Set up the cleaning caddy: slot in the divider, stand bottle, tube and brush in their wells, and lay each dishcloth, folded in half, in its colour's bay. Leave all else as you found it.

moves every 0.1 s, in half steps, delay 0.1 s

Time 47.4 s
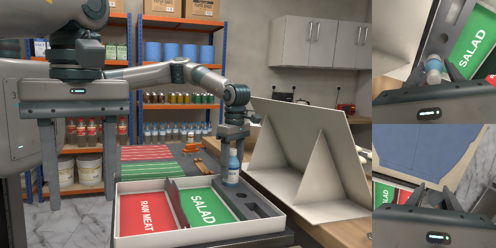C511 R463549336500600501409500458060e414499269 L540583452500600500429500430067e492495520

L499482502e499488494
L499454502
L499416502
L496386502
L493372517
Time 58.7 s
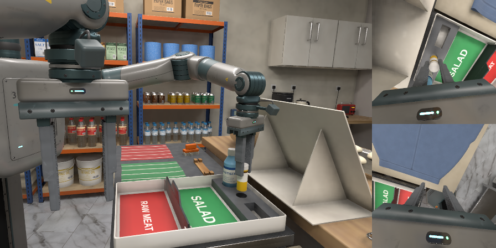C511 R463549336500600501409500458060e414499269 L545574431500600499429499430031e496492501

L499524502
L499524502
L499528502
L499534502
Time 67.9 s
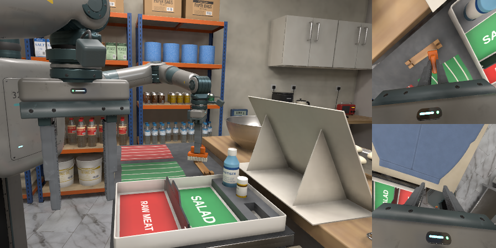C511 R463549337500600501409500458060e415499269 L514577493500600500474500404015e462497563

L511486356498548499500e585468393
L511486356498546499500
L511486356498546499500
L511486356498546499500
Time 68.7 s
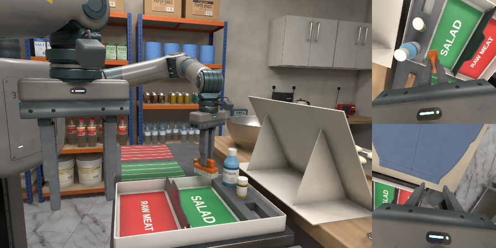C511 R463549336500600501409500458060e414499269 L518573445500600500427500432015e488490526

L515488357498548499500
L529490361498546499500
L547496371498546499500
L575506394498540499500
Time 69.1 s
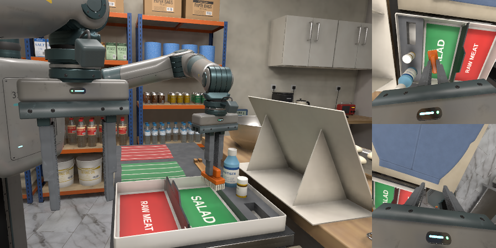C511 R463549336500600501409500458060e414499269 L521571421500600500411500454015e495489504

L600514422498534499500
L616522459498524499500
L618524489499516497500
L598520507
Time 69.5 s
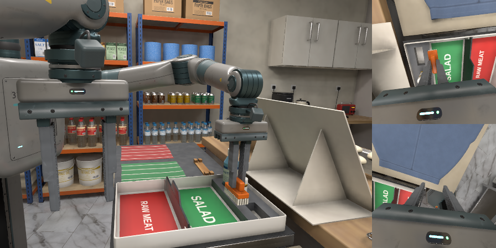C511 R463549336500600501409500458060e414499269 L538574408499600500404498472015e499496485

L571516516
L543508514
L526504512
hold
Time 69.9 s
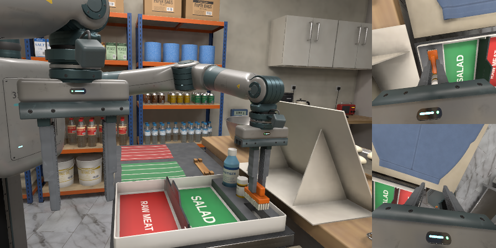C511 R463549336500600501409500458060e414499269 L549577409500600500403500474015e500501478

hold
hold
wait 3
L498498506
L497498508
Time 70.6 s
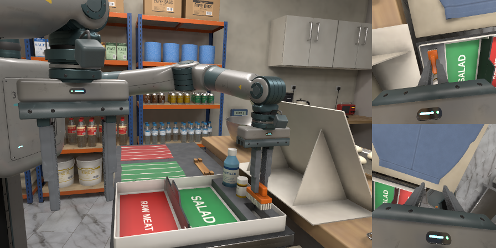C511 R463549336500600501409500458060e414499269 L551577409500600500403500474015e500501478

hold
hold
hold
hold
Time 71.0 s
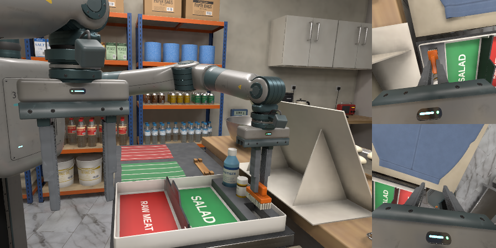C511 R463549336500600501409500458060e414499269 L551577410500600500403500474015e500501479

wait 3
L499510502
L501522503500502500500
L501528503
L501526503
L499524502
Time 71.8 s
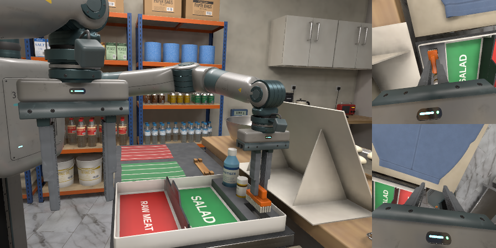C511 R463549336500600501409500458060e414499269 L551580410500600500403500475015e500503478

L497524501
L496528502
L496534502
L498536503
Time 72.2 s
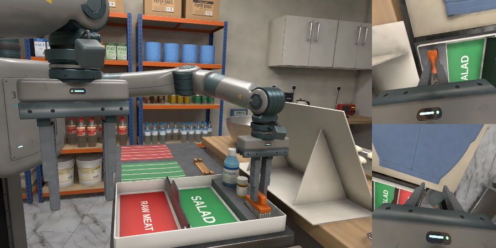C511 R463549336500600501409500458060e414499269 L551584410500600500403500475015e500505478

L499528502
L499516502
hold
hold
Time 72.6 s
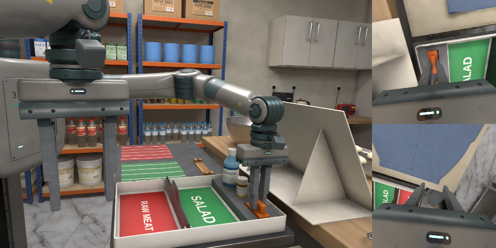C511 R463549336500600501409500458060e414499269 L551590410500600500403500475015e500508478

hold
L498500503500500500517
hold
hold
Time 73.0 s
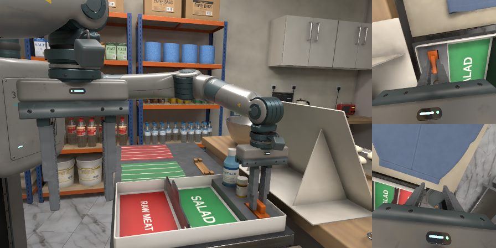C511 R463549336500600501409500458060e414499269 L551590410500600500403500475031e500509478

hold
L498492503
L492470504e498482499
R500500507500502500496 L481444511499502502500e497462512
R508508527500508500500 L448436528497508501500e496452553
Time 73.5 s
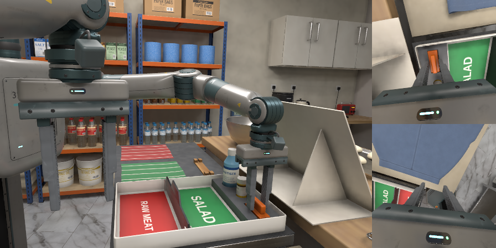C511 R463549336500600501409500458060e414499269 L551589410500600500403500475032e500508478

R518520553500516500495 L414442546497516501500e491448590
R530534585502526501500e576494541 L387458562497522501500e488458612
R542544607503532499495 L374470570497524501500e482466618
R547548617503536499500 L369476572496524502500e478474613
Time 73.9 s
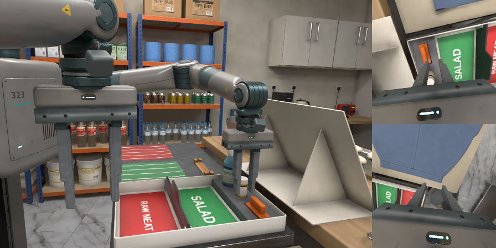C511 R466552343500600501406500465052e421499272 L540580416501600499402500482032e499499491

R548550620503536499495 L368478569496524502500
R545552621504538501500 L368478569496524502500
R547552622504538501495 L367478570498524503500
R546552619504538501500 L367478570498522503500
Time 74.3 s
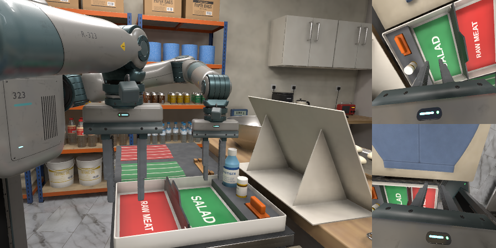C511 R474560362500600502401500486042e439499284 L518576427501600497400500496032e495494510

R545550616503536499500e587516589 L370478565499522502503e468484582
R539542597504530498500 L389482556499520502500e470486567
R529532576504524498500 L413484545499516502500e475488553
R516518544 L445490526
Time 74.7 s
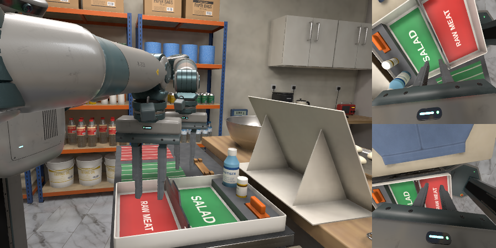C511 R482569382499600504400499507037e454501299 L498573438500600495400501508032e489491525

R506508520501506498497 L472494510
hold
hold
R498498499
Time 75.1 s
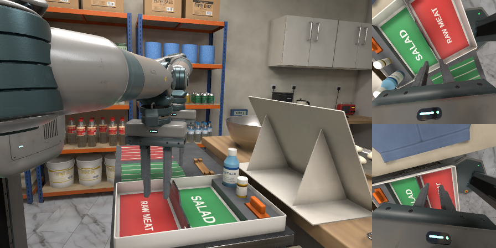C511 R484572387501600505401500513034e458502303 L491572442499600495401500512035e487490529

hold
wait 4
L497500498
hold
hold
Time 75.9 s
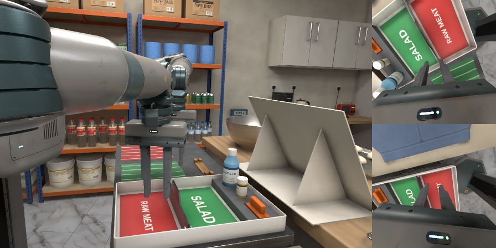C511 R484572387501600505401500513034e458502303 L491572442499600495401500512035e487490529

L498498499
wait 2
B499503504
B494510516
B488521533
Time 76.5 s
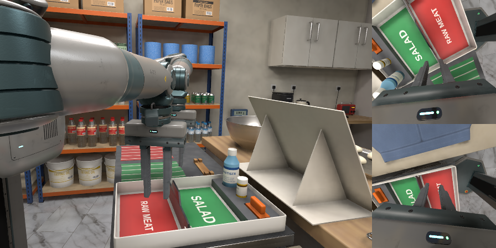C511 R484572388501600505401500512034e458502304 L491572442499600495401500512035e487490529

B482531549
B478538561
B474542568
B474543570
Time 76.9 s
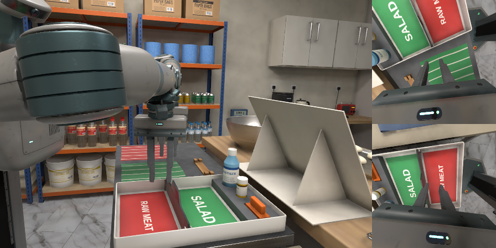C511 R484572415500600505400500499034e469502329 L484572470500600495400499499035e468490556

B476540566
B480534557
B484526543
B491516526
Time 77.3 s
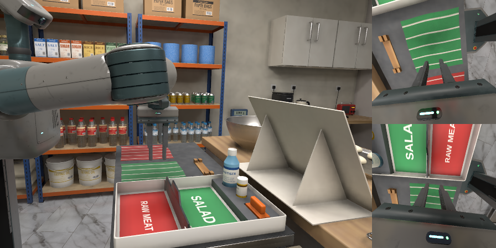C511 R476571457499600504402500481034e478502368 L466572510501600494402500480035e435490591

hold
hold
hold
hold
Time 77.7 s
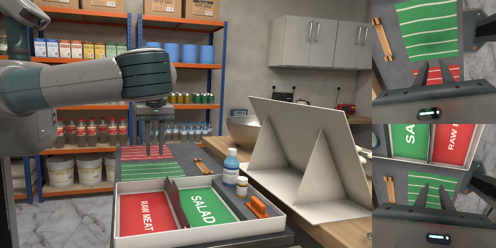C511 R473572465499600505403500476034e479502377 L461572518501600495403500476035e426490598

R494494506500500500500
hold
hold
R499500497
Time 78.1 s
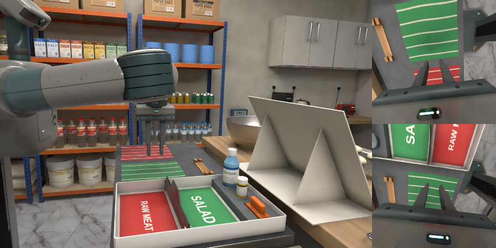C511 R473571466499600505403500476034e479502377 L461572519501600495403500476035e426490598

hold
hold
hold
R498524499 L498524499
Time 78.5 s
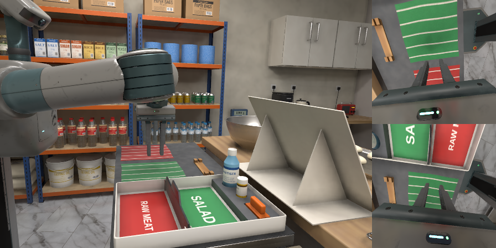C511 R474572465499600505403500476034e479502377 L461572518501600495403500476035e426490598

R499552497 L498552499
R499588497 L499588497
R502606497 L501606498
R501608498 L501608498e522566495
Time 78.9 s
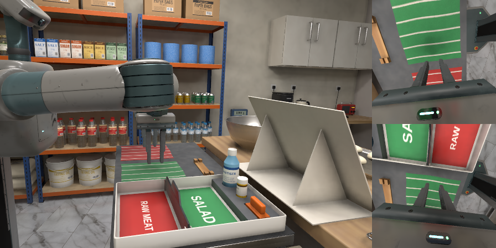C511 R474581465498600505403500476034e479507377 L461581518501600495403499476035e428495598

R499598497 L499596497e520554492
R498574499 L499572497
R497552498 L497550498
R498528499 L498528499
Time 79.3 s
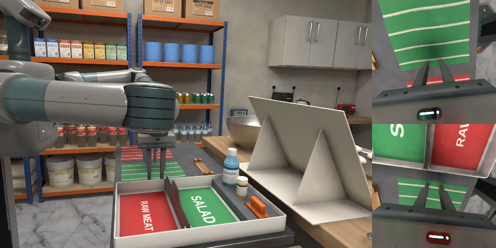C511 R474597465498600505403500476034e480518378 L461597518500600495403499476035e431504597

R498514499501500498466 L498514499499500497465
hold
R500504500500500500500 L497506501
hold
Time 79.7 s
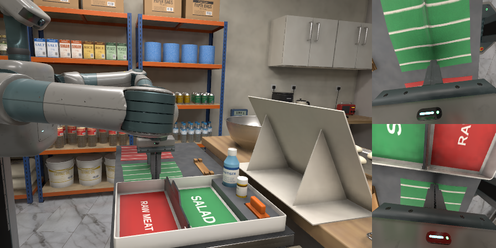C511 R474599465499600505403501476002e480520378 L461599518502600495403501476000e432506597

hold
hold
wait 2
L497494501
L497484501502500501534
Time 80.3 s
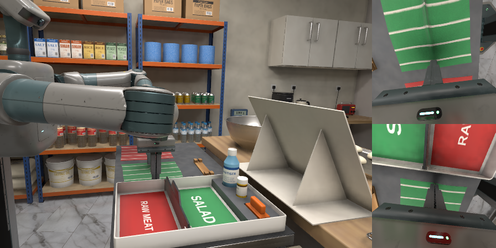C511 R474599465499600505403500476002e480520378 L461599518502600495403501476000e431506597

L497480501
L498482499
hold
hold
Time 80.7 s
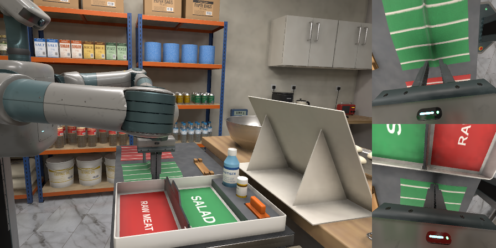C511 R474599465498600505403500476002e480520378 L461597518502600495403500476034e431505597

L500508500
L500518500
L498520499
L498514499500500500466
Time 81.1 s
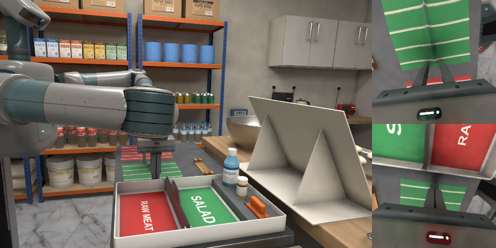C511 R474599465499600505403500476002e480520378 L461598518501600495403500476034e431506597

hold
L500506500
L500506500
hold
hold
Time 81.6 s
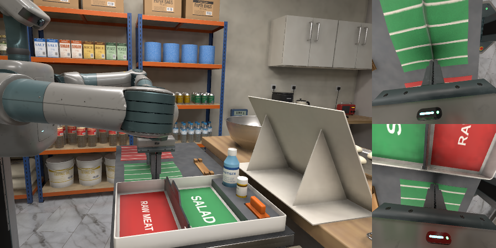C511 R474599465499600505403500476002e480520378 L461599518501600496403500476002e432507597

R516478498 L514478500498500499500
R532448499499500497500e499462497 L531448501499500497500e498492499
R552410501501500496500e498438496 L552410501501500496500e497446493
R559384501502500494500 L559386501502500494500e499430487
R564370501502500494500 L567372501502500494500e499416480
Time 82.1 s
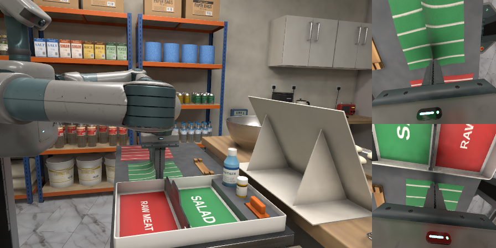C511 R479593465500600505403501476002e480516377 L466593518502600495403501476002e431504597

R568368499502500494500 L568368499502500494500
R572370500502500494500 L572370500502500494500
R575374495500500493500 L574374494502500494500
R581390472502500489500 L581390472502498489500
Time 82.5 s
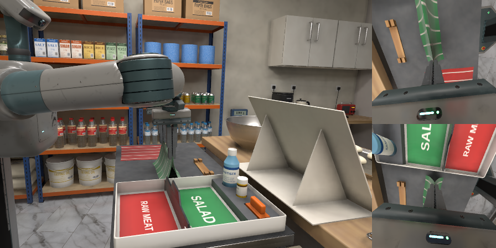C511 R490572465503600506403504476002e479503377 L477572518505600496403504476002e431491593

R587414445503500488500 L587412445503498488500
R592446412503500485500e476484431 L589446413504498486500e559466403
R592470390504500483500e470498418 L592470390505500484500e568476389
R587488380504500483500e466508410 L587488380504500483500e569486380
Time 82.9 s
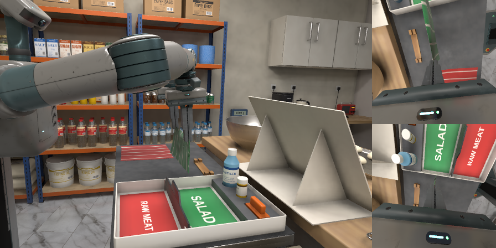C511 R505556458508599508403510476002e476497371 L491556511511599497404510476002e436483583

R580494375504500483500e462516408 L580494375504500483500
R572498373503500485500e460522411 L572498373504500483500
R564498370502500487500e456522414 L564498370503500485500
R555498366502500489500e454522417 L556500364502500487500
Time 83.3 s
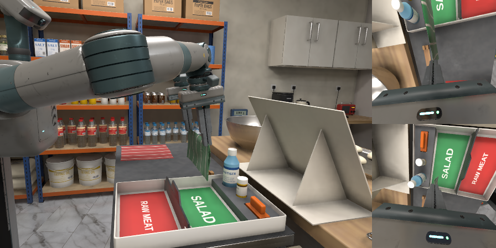C511 R519554438517598510405519476002e470498355 L506554491518598500405518476002e447481563

R548498362501502491500e450520419 L548500362501500488500
R543498363501502491500e448520423 L542502360499500490500
R538500367e450520431 L538502367501500491500
R531498388500500493500e460518447 L531502388500500493500
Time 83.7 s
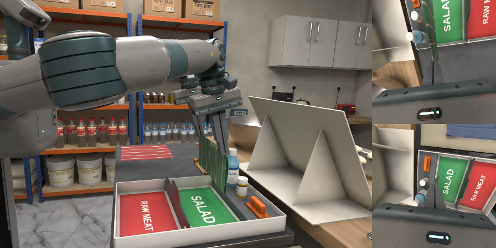C511 R528555415522597511406524477002e461502341 L515554468524597501406524476002e454481540

R525498416e471512464 L525500416500500493500
R514498449 L515500448
R508496474 L509498472
L502498489
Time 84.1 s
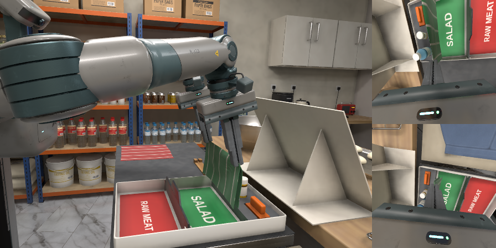C511 R533555398525596512406527477002e455504333 L520555451527596502407527476002e456483523

hold
hold
R497498501501500498500
hold
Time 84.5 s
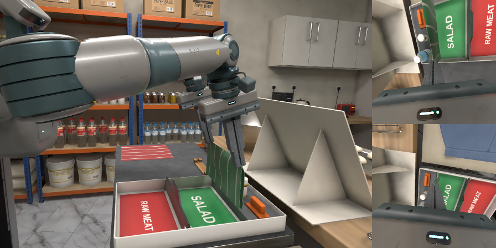C511 R533555397525596511407527477002e454504332 L520555450528596501407527476002e456484521

hold
hold
hold
hold
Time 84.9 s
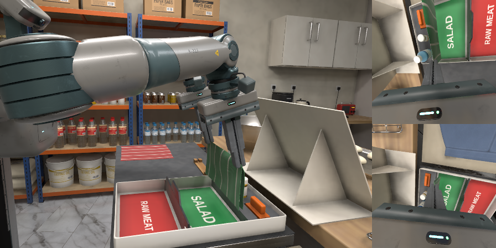C511 R533555396526596512407528477002e454504332 L520555450528596501407527476002e457484521

R497496505 L497498505
R496496507
hold
hold
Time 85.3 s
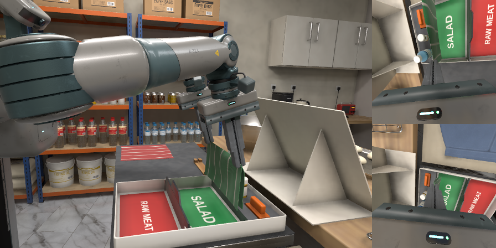C511 R533555397526596512407528477002e454504332 L520555450528596501407527476002e456484522

hold
hold
hold
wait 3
R503522507 L500522507
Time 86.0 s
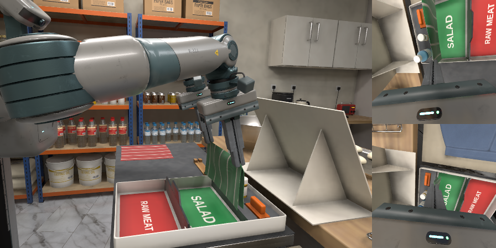C511 R533555397526596512407528477002e454504332 L520555450528596501407527476002e456484522

R507550512 L504550512501498498500
R506578513 L500578514
R498590511500498500500 L492590512
R476590501498498503500 L472592503498498503500
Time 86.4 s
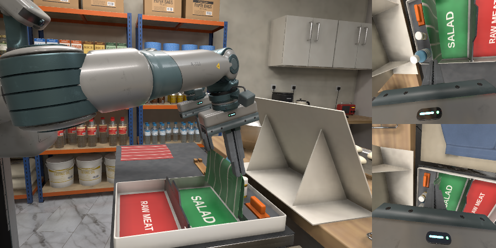C511 R534563399525596512407527477002e455507333 L521563452528596502407528476002e458487523

R452584492498498506500e488528485 L451584494497500508500
R437576487497500512500 L435576486497500512500
R429570484497500515500 L429572484496500517500
R430566483496500517500 L429568484496500517500
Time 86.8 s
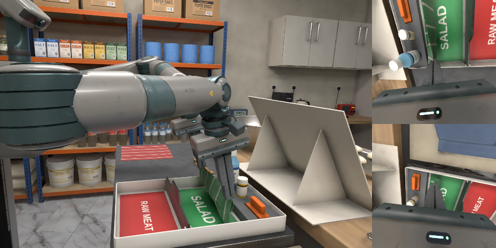C511 R527578397521597511406523476002e453512330 L513578450524597501406523475002e459495525

R433566485496500517500 L435566486495500518500
R439564486495500516500 L439564486495500516500e508540498
R444558487495500516500 L444560487496500514500
R450554489496500514500 L450554489497500512500
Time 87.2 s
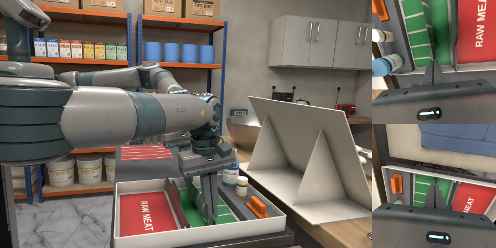C511 R517589395512599508404514476002e450516327 L503589448514599498404513474002e461501525

R458546491498500511500 L456546490498500511500
R470530495 L472530496497500508500
R485512497499498504500
hold
